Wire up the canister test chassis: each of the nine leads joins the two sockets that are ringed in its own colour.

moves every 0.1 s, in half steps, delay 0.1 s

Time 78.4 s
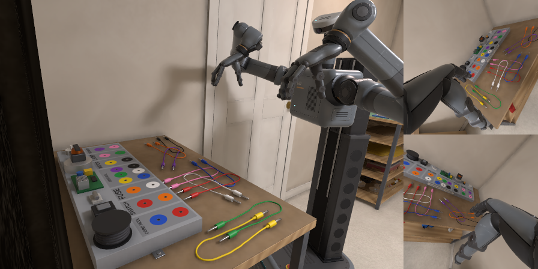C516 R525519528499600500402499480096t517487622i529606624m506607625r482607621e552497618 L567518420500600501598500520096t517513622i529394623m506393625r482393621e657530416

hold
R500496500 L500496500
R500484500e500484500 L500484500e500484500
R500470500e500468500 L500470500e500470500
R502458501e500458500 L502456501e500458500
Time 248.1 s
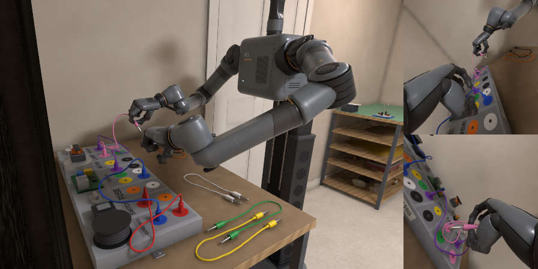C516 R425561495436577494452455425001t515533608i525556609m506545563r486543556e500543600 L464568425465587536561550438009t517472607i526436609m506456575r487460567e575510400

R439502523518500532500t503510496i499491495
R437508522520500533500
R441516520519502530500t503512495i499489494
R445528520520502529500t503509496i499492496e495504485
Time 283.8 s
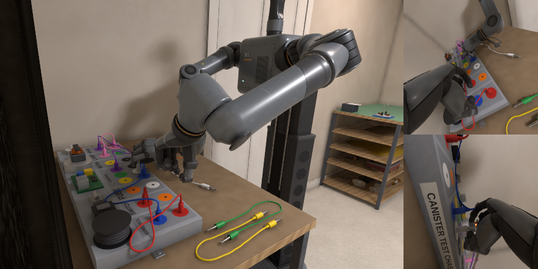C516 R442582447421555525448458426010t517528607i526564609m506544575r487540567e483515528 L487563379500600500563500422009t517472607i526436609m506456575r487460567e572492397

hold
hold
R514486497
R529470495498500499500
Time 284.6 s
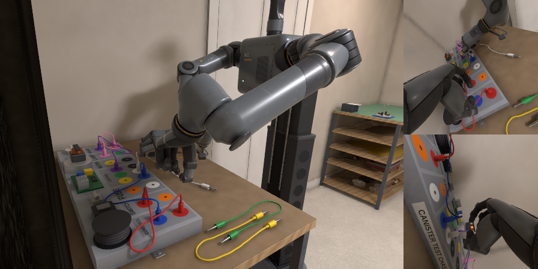C516 R450575445423560521446456428009t517529608i526564609m506544575r487540567e481512529 L487563379500600500563500422009t517472607i526436609m506456575r487460567e572492397

R546482498475496473500e480488525
R546484498476494471500
R549488500478494470500
R549492500478494470500
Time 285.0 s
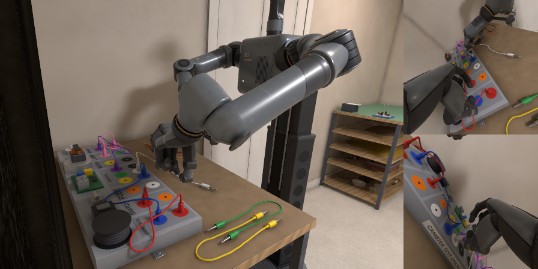C516 R462571443437578503440455434009t517529608i526564609m506544575r487540567e477509535 L487563379500600500563500422009t517472607i526436609m506456575r487460567e572492397

R550494498479494469500
R549496500482496468500e491506525
R549498500485496467500e493506524
R549502500486494466500e493510526
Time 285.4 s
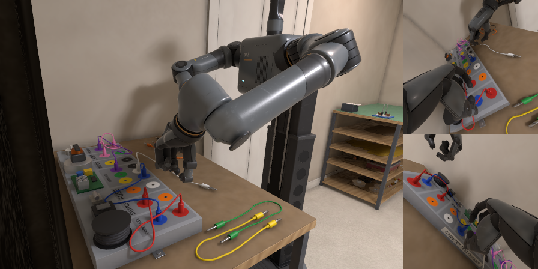C516 R473570442457590489432460438009t517529608i526564609m506544575r487540567e474511541 L487563379500600500563500422009t517472607i526436609m506456575r487460567e572492397

R549508500487494464500
R547514501489494465500
R545520499491494464500
R542526500494494464500
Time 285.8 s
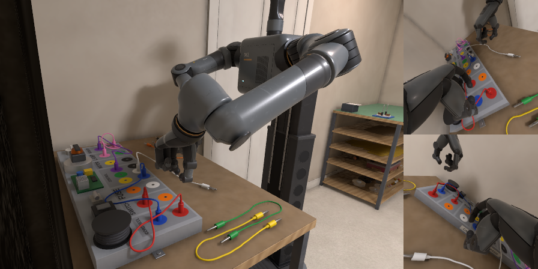C516 R485573442482596479426473438009t517529608i526564609m506544575r487540567e474514547 L487563379500600500563500422009t517472607i526436609m506456575r487460567e572492397

R538534500494494464500
R531538500497494463500e502518520
R523544500498494461500e503516518
R519546500500494462500e504516517
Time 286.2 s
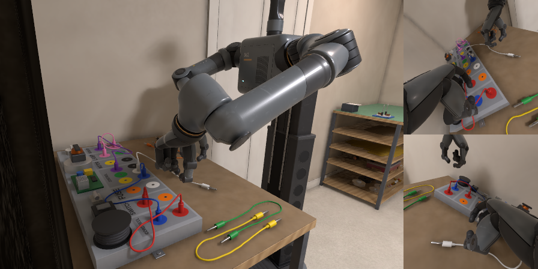C516 R493580441506597475424488436009t517529608i526564609m506544575r487540567e474519552 L487563379500600500563500422009t517472607i526436609m506456575r487460567e572492397

R518550502502494466500e505516510
R516548501502496471500e507514504
R512534500502498482500e506512501
R506518501
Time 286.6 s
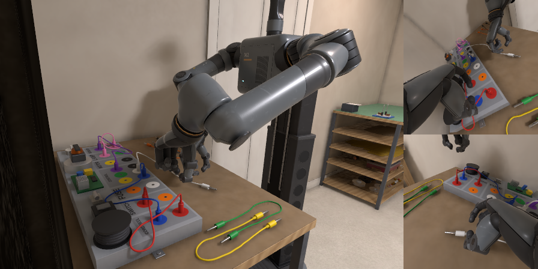C516 R498591441533591477426509433009t517529608i526564609m506544575r487540567e476523554 L487563379500600500563500422009t517472607i526436609m506456575r487460567e572492397

R503508502501500498500
hold
hold
R505514496500502500500
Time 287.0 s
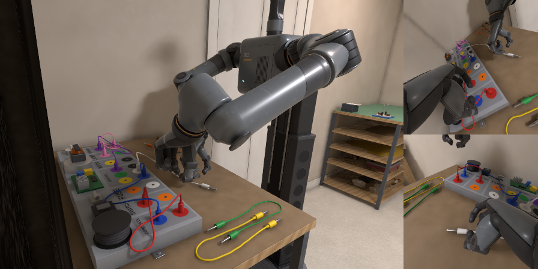C516 R498592441535591477427511433009t517529608i526564609m506544575r487540567e476524554 L487563379500600500563500422009t517472607i526436609m506456575r487460567e572492397

R511530493500504500500
R514534492500504500500 L500500500
R511530493500504500500
R507526497
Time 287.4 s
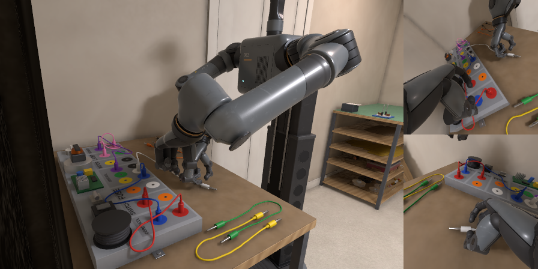C516 R500598440534591477425511435009t517529608i526564609m506544575r487540567e479528552 L487563379500600500563500422009t517472607i526436609m506456575r487460567e572492397

R504524500
R500520500
R500516500
R500510500
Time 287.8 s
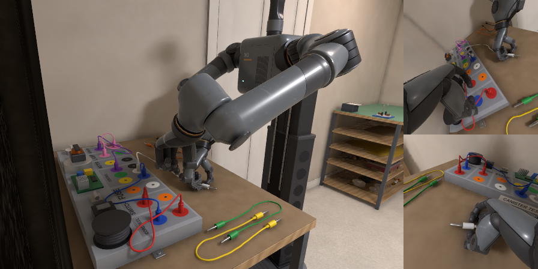C516 R501602440534591476425511435009t517529608i526564608m506544575r487540567e481531551 L487563379500600500563500422009t517472607i526436609m506456575r487460567e572492397

Ri500501501
Ri500501502
hold
Rt499500501
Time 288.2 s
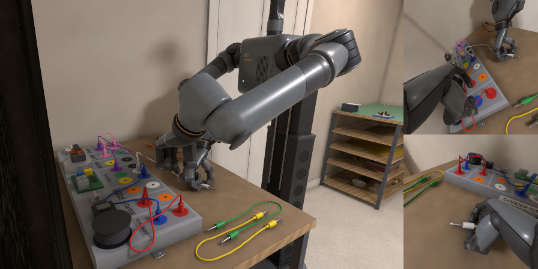C516 R501603439534591476425510435009t518528607i525563608m506544575r487540567e482531551 L487563379500600500563500422009t517472607i526436609m506456575r487460567e572492397

hold
Rt499502501i500499502
Rt500504500i500496501
hold
Rt500504500i500495500
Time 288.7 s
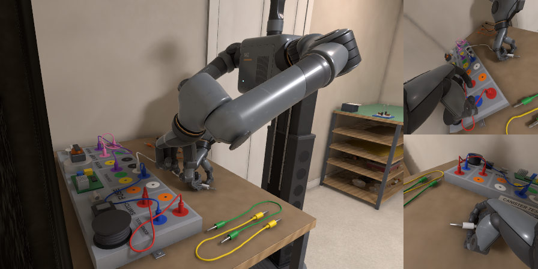C516 R501602439534591476425510435007t518530608i525562609m506544575r487540567e482531551 L487563379500600500563500422009t517472607i526436609m506456575r487460567e572492397

Ri500496500
R502510504t499497500i500501500
Rt500505498i499495497m500500499r500500499
Rt501511495i499488494m500500497r500500497
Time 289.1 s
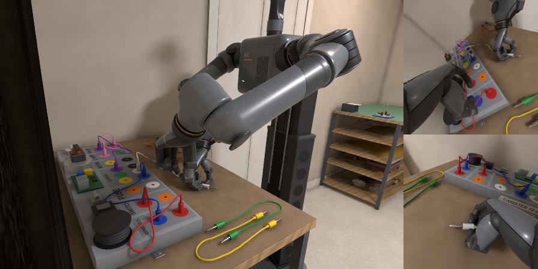C516 R501602439534591476425510435003t518532607i525559608m506544575r487540567e482531551 L487563379500600500563500422009t517472607i526436609m506456575r487460567e572492397

Rt502517492i499484491
Rt502516493i499486492m500500497r500500497
Ri499486492m500500497r500500497
Rm500500497r500500497
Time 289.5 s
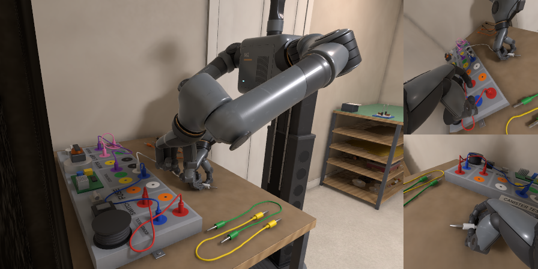C516 R501603439534591476425511435000t517533606i525556607m506544572r487540564e482531551 L487563379500600500563500422009t517472607i526436609m506456575r487460567e572492397

R498506503m500500497r500500497
R498496503e496492500
R499486502t503516493i499485492m500500497r500500497e491486499
R500470500t503515494i499486493m500500497e487484502
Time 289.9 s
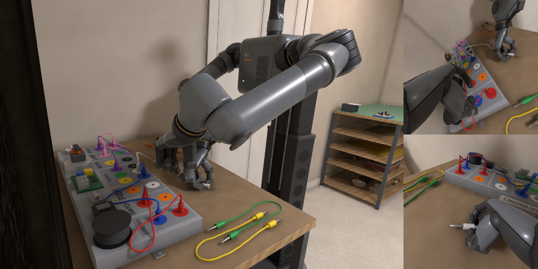C516 R501603439534591476425511435000t517534606i525556607m506544569r487540561e481531551 L487563379500600500563500422009t517472607i526436609m506456575r487460567e572492397

R499460502t503511496i499490495m500500497r500501497e486482503
R499462502t502508498i499493497m500500497e487482502
R500472500t503508497e490486501
Rm500501498r500501499e496492500
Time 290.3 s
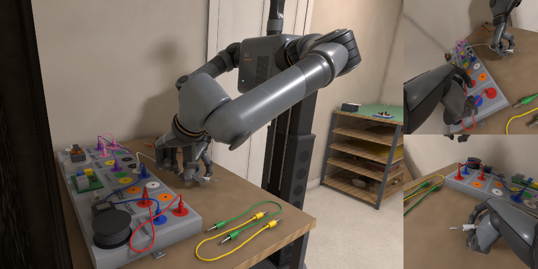C516 R501596440534591476425511435000t516533607i525556608m506544565r487541557e479527552 L487563379500600500563500422009t517472607i526436609m506456575r487460567e572492397

R500496500i499492496r500502499
hold
hold
R492482498498496511500
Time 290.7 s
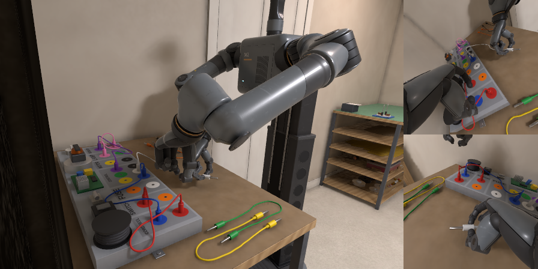C516 R501594440534591476425511435001t516533608i525556609m506545563r486543556e478526552 L486563379500600500563500422009t517472607i526436609m506456575r487460567e572492397

R485462493497492524500
R482456491496490530500
R484458492496488533500
R484460492496488533500e488472488
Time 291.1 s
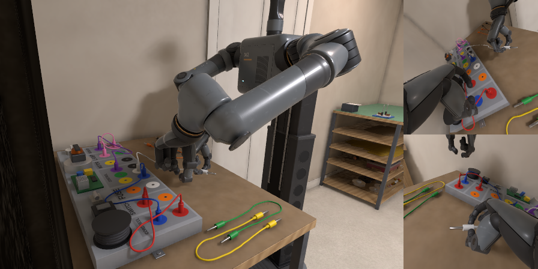C516 R498588438522595476427500431001t516533608i525556609m506545563r486543556e477523551 L487563379500600500563500422009t517472607i526436609m506456575r487460567e572492397

R485460491496486533500e488470488
R482460491495486535500e490472489
R484462492496488533500e492476490
R482462491496488533500e493476489
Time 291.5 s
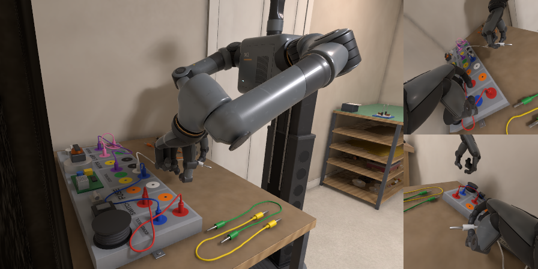C516 R494579437500597475437480425001t516533608i525556609m506545563r486543556e474517549 L487563379500600500563500422009t517472607i526436609m506456575r487460567e572492397

R480464490496488533500e493474489
R477466488498488534500
R475468487498486534500
R473468486496486533500
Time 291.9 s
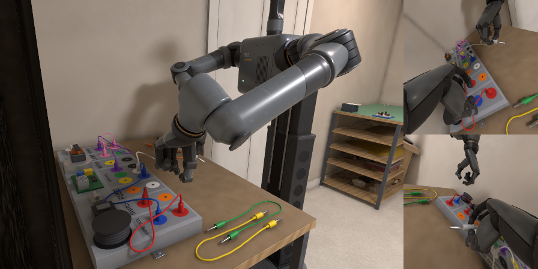C516 R488571434478594472451465420001t516533608i525556609m506545563r486543556e473512546 L487563379500600500563500422009t517472607i526436609m506456575r487460567e572492397

R471472487496488533500
R469476486498488534500e496478491
R467480485498488534500e497478489
R466484483498486534500e498482492
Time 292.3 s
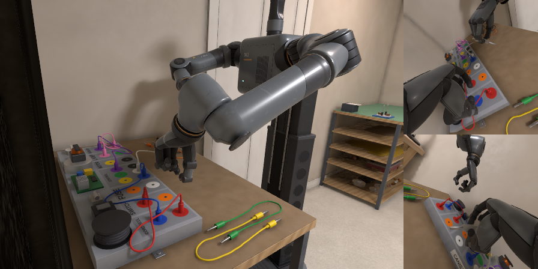C516 R482565432461587468466455417001t516533608i525556609m506545563r486543556e472507545 L487563379500600500563500422009t517472607i526436609m506456575r487460567e572492397

R467488482496486533500e499484490
R464492482498488534500e501490491
R464496482498488534500e502496492
R464502482499488532500e504498490
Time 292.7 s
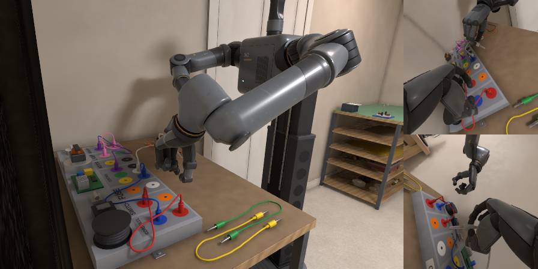C516 R473561427442572462490447416001t516533608i525556609m506545563r486543556e471504543 L487563379500600500563500422009t517472607i526436609m506456575r487460567e572492397

R466508483499488532500e506500487
R467514485499486532500e507504485
R469518486498486534500
R472524488498486534500
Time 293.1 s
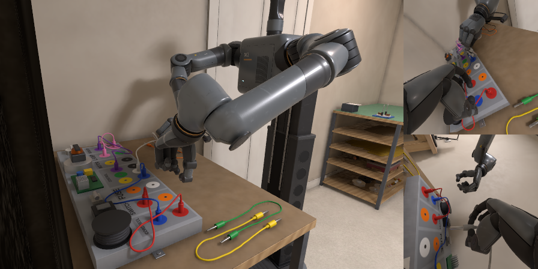C516 R465562423430556456511447416001t516533608i525556609m506545563r486543556e473504540 L487563379500600500563500422009t517472607i526436609m506456575r487460567e572492397

R479532489499488532500
R482538491500490526500
R485538493499494516500
R490526496499498509500
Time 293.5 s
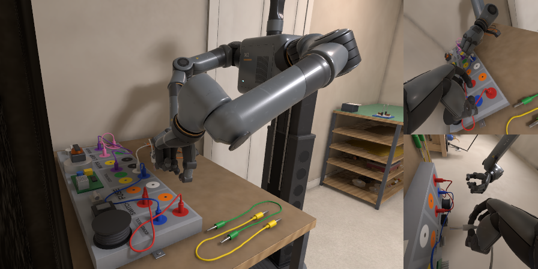C516 R460567421423538449531452418001t516533608i525556609m506545563r486543556e476508536 L487563379500600500563500422009t517472607i526436609m506456575r487460567e572492397

R496512500
hold
hold
hold
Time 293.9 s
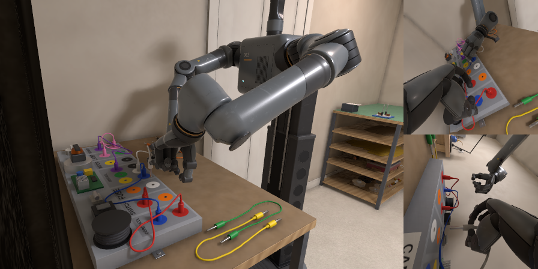C516 R458571420422535448533453418001t516533608i525556609m506545563r486543556e477511535 L487563379500600500563500422009t517472607i526436609m506456575r487460567e572492397

hold
hold
hold
R502512501e504500493
R504526505502500501500
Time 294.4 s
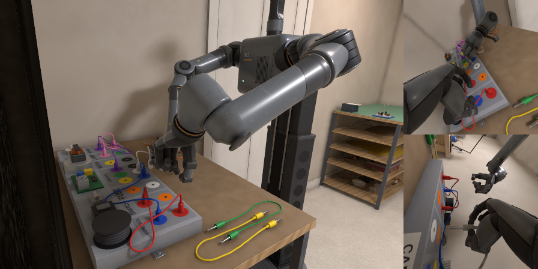C516 R458571420422535448533453418001t516533608i525556609m506545563r486543556e477511535 L487563379500600500563500422009t517472607i526436609m506456575r487460567e572492397

R504528505
R502522504
R503516502
R502512501
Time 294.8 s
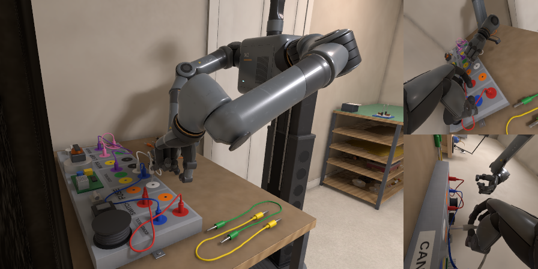C516 R459576421422535448534454418001t516533608i525556609m506545563r486543556e479513534 L487563379500600500563500422009t517472607i526436609m506456575r487460567e572492397

R500510500
R500510500
R500510500
R500510500
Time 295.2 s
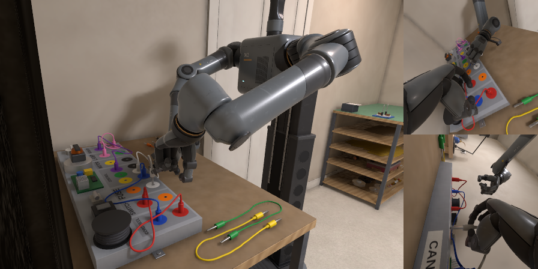C516 R459579421422535448534454418001t516533608i525556609m506545563r486543556e480515533 L487563379500600500563500422009t517472607i526436609m506456575r487460567e572492397

hold
hold
hold
R503500499502500501500
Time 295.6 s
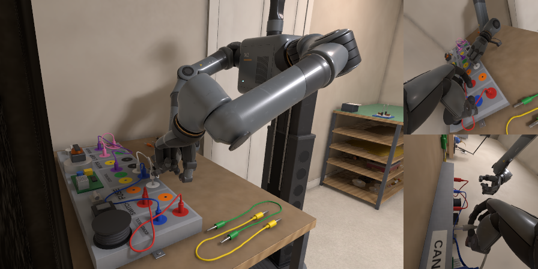C516 R459580421422535448534454418001t516533608i525556609m506545563r486543556e481516533 L487563379500600500563500422009t517472607i526436609m506456575r487460567e572492397

R504504500503500502500
R504508500
R502514501504500498500
R500514500507502488500
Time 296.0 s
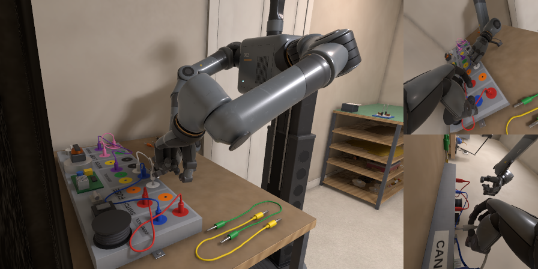C516 R460581421422535449534456417001t516533608i525556609m506545563r486543556e481516533 L487563379500600500563500422009t517472607i526436609m506456575r487460567e572492397

R498512499511502479500t502510496
R498510499514502473500t503512495i499489494
R498510499514502473500t504514494i499488493e491482504
R500514500t505515493i499486492e498492499
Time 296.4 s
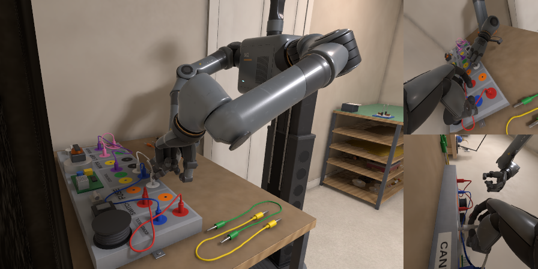C516 R460584421427551454526458413000t514534607i525556609m506545563r486543556e480515534 L487563379500600500563500422009t517472607i526436609m506456575r487460567e572492397

R502522501504500493500t506517492i499485491e506506494
R502534501t507518491i499483489
R502542501t507517491
R503550499
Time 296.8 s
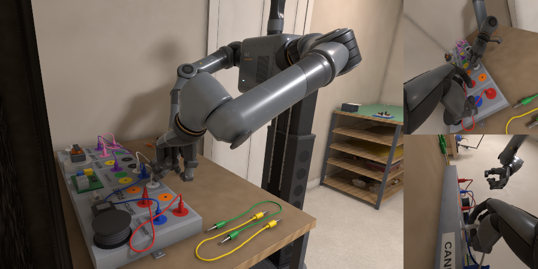C516 R460586421430555455523458412000t512536606i525556609m506545563r486543556e480515533 L487563379500600500563500422009t517472607i526436609m506456575r487460567e572492397

R501548498
R503542499
R501536498
R501518498
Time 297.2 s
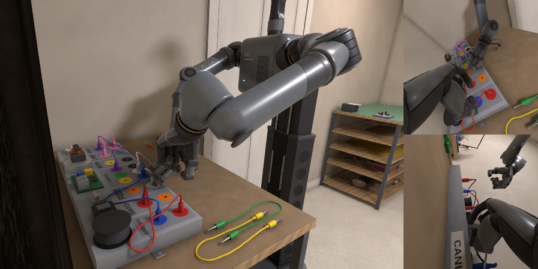C516 R460589421429554455523457413000t509538604i525556609m506545563r486543556e482518532 L487562380500600499563500422009t517472607i526436609m506456575r487460567e572492397

R501502498
R501498498
R501498498
hold
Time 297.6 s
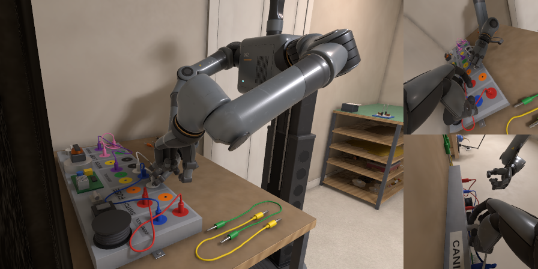C516 R460589421430556455523459412000t510537605i525555609m506545563r486543556e481517534 L486563379500600500563500422009t517472607i526436609m506456575r487460567e572492397

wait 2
R499500497500500500500
hold
R501496498
R501494498e497490498
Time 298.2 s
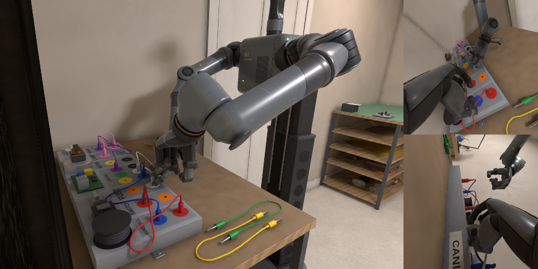C516 R460589421430556455523459412000t510537605i525555609m506545563r486543556e481517534 L487563379500600500563500422009t517472607i526436609m506456575r487460567e572492397

Rt510517492i499482487e498490496
hold
hold
R499498497t509515493i499484489m500500501r500500501
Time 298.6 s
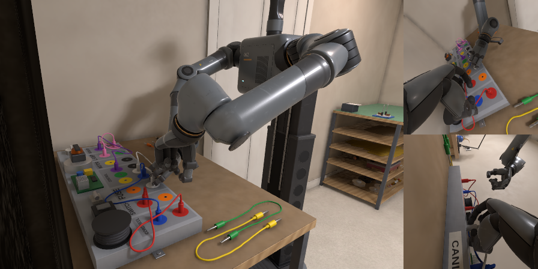C516 R460588421430556455524459412000t510537606i525555610m506545563r486543556e481516533 L486563379500600500563500422009t517472607i526436609m506456575r487460567e572492397

Rt507506497i499494494m500499505r500499505
Rt507496501i500505498m500499509r500498508
R499496497t507492502i501509499m500501508r500500507
R500488500t506493501i501510500m500500506r500499507
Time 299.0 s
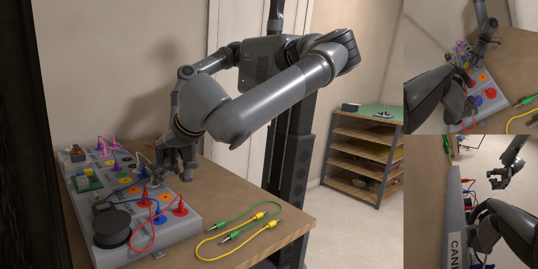C516 R460588421430555455524459412001t513533607i525557608m506544569r487541562e481516533 L487563379500600500563500422009t517472607i526436609m506456575r487460567e572492397

R500480500t504495501r500499505
R498476499i500502500m500499505
R500478500t500500501r500499501
R499486502t499501500m500500501
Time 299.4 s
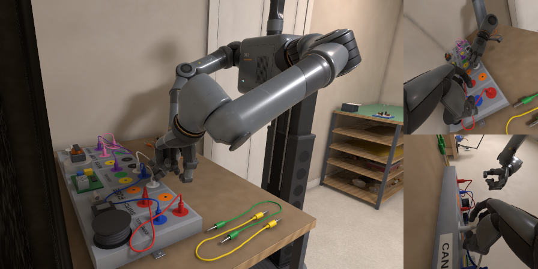C516 R460584421430556455523459412011t518527608i526565609m506544574r487540567e479514534 L487563379500600500563500422009t517472607i526436609m506456575r487460567e572492397

R500492500r500500499
R500498500
hold
hold
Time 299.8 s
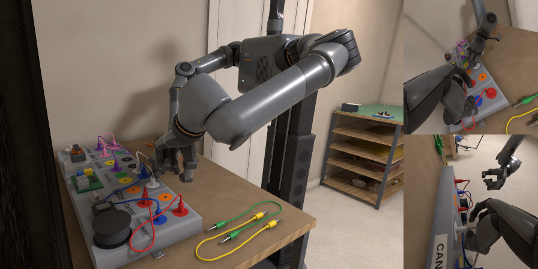C516 R460582421430556455523459412009t518528608i526565608m506544575r487540567e478512535 L487563379500600500563500422009t517472607i526436609m506456575r487460567e572492397

hold
R511484509 L536514510501512503500t500503501i500497500
R520470517e482474515 L570530520500526507500t500507501i501493500
R522460525499506494500e477470521 L584548524502534508500
R520458533497512489500e478474529 L581562522502536508500
